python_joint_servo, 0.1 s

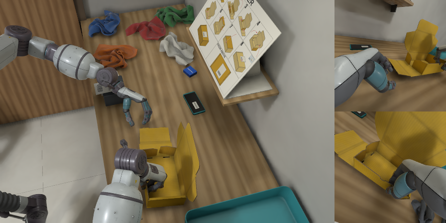R joints 72 41 -52 120 45 -99 59, 621 -123 67, -30 0 -95, 95 -1 -30, 0, tips 23 48 153, 28 65 153, 6 64 153. L joints 58 67 -53 108 102 -23 15, 657 212 43, -8 -74 -67, -98 17 -7, 34, tips 21 -31 153, 30 -85 154, 6 -86 154. Torso joints 443. Base. Camera 549 -699 1239, 16 61 -78, 96 -26 0
right.servo_j([1.249, 0.721, -0.916, 2.087, 0.784, -1.721, 1.033])
right.gripper.move(0.000)
right.move_thumb(0.023, 0.048, 0.153)
right.move_index(0.028, 0.065, 0.153)
right.move_middle(0.006, 0.064, 0.153)
left.servo_j([1.012, 1.166, -0.932, 1.888, 1.776, -0.403, 0.266])
left.gripper.move(0.034)
left.move_thumb(0.021, -0.031, 0.153)
left.move_index(0.030, -0.085, 0.154)
left.move_middle(0.006, -0.086, 0.154)
torso.move(0.443)
base.move(0.000, 0.000, 0.000)

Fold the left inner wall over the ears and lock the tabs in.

right.servo_j([1.314, 0.686, -0.883, 2.015, 0.892, -1.797, 0.996])
right.move_thumb(0.026, 0.080, 0.138)
right.move_index(0.029, 0.048, 0.145)
right.move_middle(0.007, 0.055, 0.149)
left.servo_j([1.005, 1.164, -0.929, 1.881, 1.782, -0.404, 0.253])
left.move_middle(0.006, -0.085, 0.154)
